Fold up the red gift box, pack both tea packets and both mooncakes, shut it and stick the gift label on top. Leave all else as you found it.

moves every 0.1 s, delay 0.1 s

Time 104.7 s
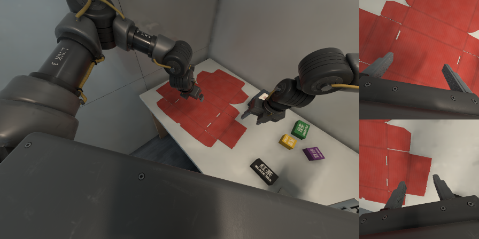C559 R580620321497599516593509464061e634531287 L516623361528587541583500444110e444535347

R467520484 L494547487496506502500
R475516487 L497537493
R484511491 L499525496
R493505495500499501500 L501514499
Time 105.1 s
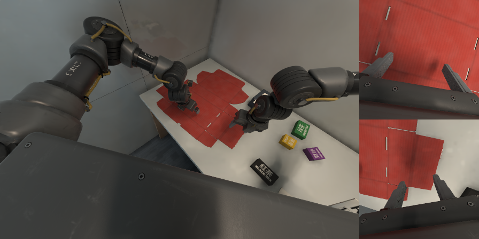C559 R568628314497599516594508466061e625536296 L514642355528590534578500437110e443549348

R498502498 L500511499
L500510500e502504500
L500510500
hold
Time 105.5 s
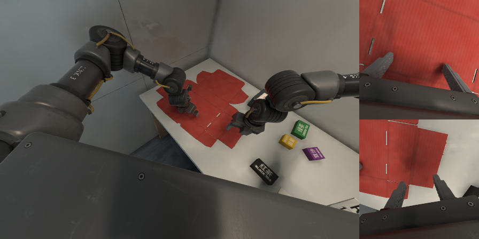C559 R566629313496599516594509466061e624538298 L514647355528590534578500437110e443553348

hold
hold
hold
hold
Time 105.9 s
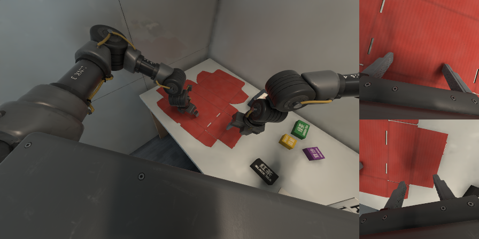C559 R566629313496599516594509466061e624538298 L514647356528590535578500437110e444553348

R500500501
R500500502
hold
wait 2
L502505497499496500500
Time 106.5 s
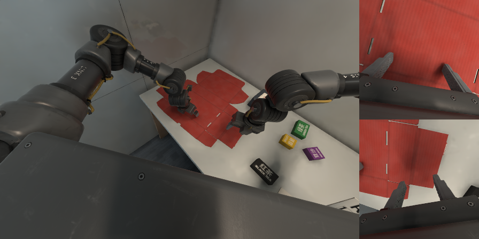C559 R566629313496599516594509466061e624538298 L514647356528590535578500437110e444553348

L505505495499493500500
L507505493499491500500
L507505493499490500500
L506505493499489500500
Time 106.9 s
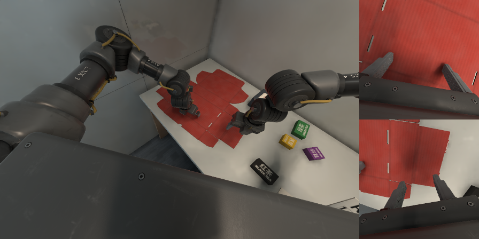C559 R566629313496599516594509466061e624538298 L516647354525590537583500444110e447553348

L506505493499489500500
L506505492499489500500
L506505492499490500500
L506505492499490500500
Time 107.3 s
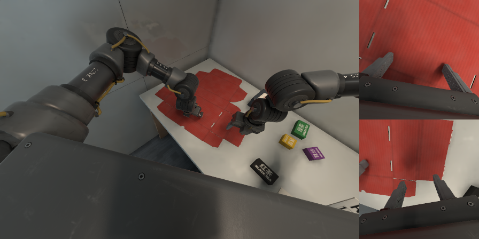C559 R566629313496599516594509466061e624538298 L518647351519590540590500456110e455554347

L506505493499489500500
L506505492499489500500
L506505493499490500500
L504505495499493500500
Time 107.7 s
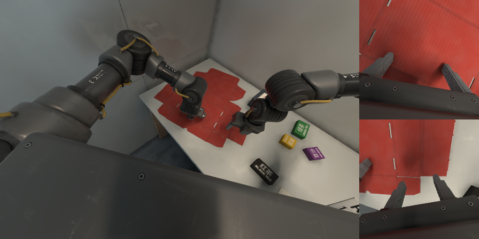C559 R566629313496599516594509466061e624538298 L520647349514590542595500469110e463555345

L500503497499497500460
L491489499497499500460e491487504
L481474500495500500460e483465507
L467470501493501500467e464460509
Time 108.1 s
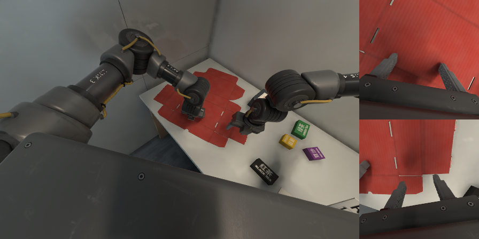C559 R566629313496599516594509466061e624538298 L520646347512590541596500472093e465554344

L454479498491502501500
L447486499489502501500
L446487500489503500500
L446487500489503500500
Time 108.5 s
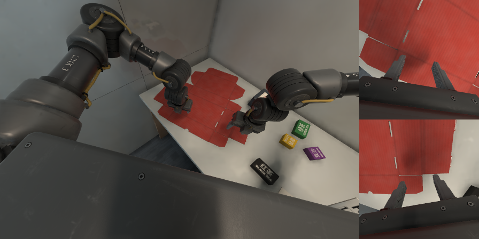C559 R566628313496599516594509466061e624537298 L504636347512594531595497470060e446541348

L446486499489503501500
L447486499489502501500
L451487499490502501500
L468492500494502500500
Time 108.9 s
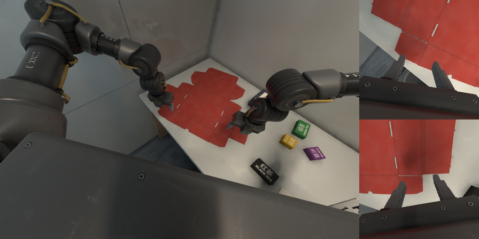C559 R566628313496599516594509466061e624537298 L479630347513598514594492467060e418537346

L487497500497501500500
hold
L502500500
hold
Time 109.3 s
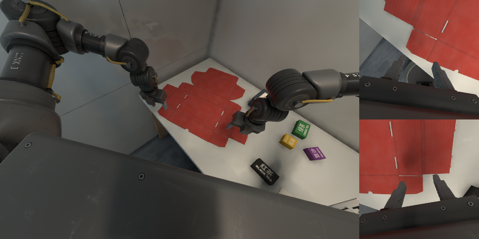C559 R566628313496599516594509466061e624537297 L474628346513599510594491466060e408536342

hold
hold
hold
L500500500
